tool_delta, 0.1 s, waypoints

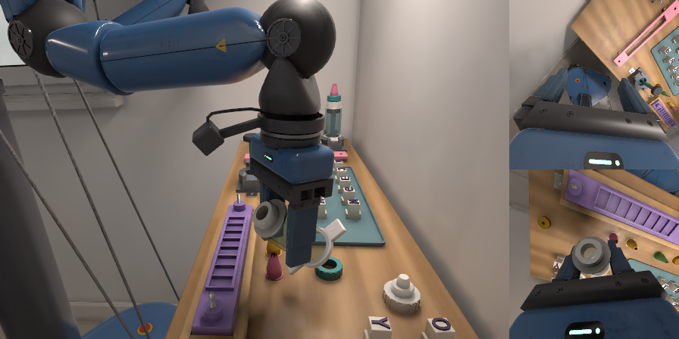R 26 224 332, -6 100 -2, -44 0 90, 49. L -108 94 940, 19 98 0, 52 -10 -85, 94. Base. Camera 312, -2 37 93, 100 5 0

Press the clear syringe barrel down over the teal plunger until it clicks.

R495512494500493516487 L500500500 B500500500
